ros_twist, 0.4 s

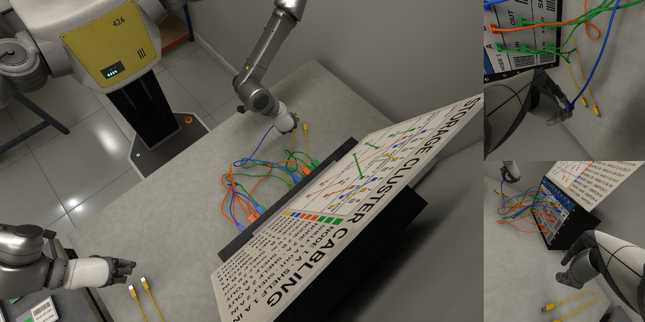R 621 -348 192, 13 21 -97, 66 71 25, 8, tips 16 34 134, 17 68 135, 7 47 80, -11 43 71. L 561 349 148, -18 75 -64, -91 12 40, 0, tips 17 -39 134, 20 -61 136, 7 -49 68, -11 -47 60. Base. Camera 829 -98 941, -29 24 -93, 65 76 -1

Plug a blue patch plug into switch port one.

right_twist: {linear: {x: 0.000, y: 0.000, z: 0.000}, angular: {x: 0.00, y: 0.00, z: 0.00}}
right_gripper: {position: 0.008}
right_thumb: {thumb_x: 0.000, thumb_y: 0.000, thumb_z: 0.000}
right_index: {index_x: 0.000, index_y: 0.000, index_z: 0.000}
right_middle: {middle_x: 0.000, middle_y: 0.000, middle_z: 0.000}
right_ring: {ring_x: 0.000, ring_y: 0.000, ring_z: 0.000}
left_twist: {linear: {x: 0.088, y: -0.098, z: 0.158}, angular: {x: 0.31, y: 0.74, z: -0.97}}
left_gripper: {position: 0.000}
left_thumb: {thumb_x: 0.004, thumb_y: -0.024, thumb_z: -0.015}
left_index: {index_x: 0.006, index_y: 0.022, index_z: -0.016}
left_middle: {middle_x: 0.000, middle_y: 0.000, middle_z: 0.000}
left_ring: {ring_x: 0.000, ring_y: 0.000, ring_z: 0.000}
cmd_vel: {linear: {x: 0.000, y: 0.000}, angular: {z: 0.000}}
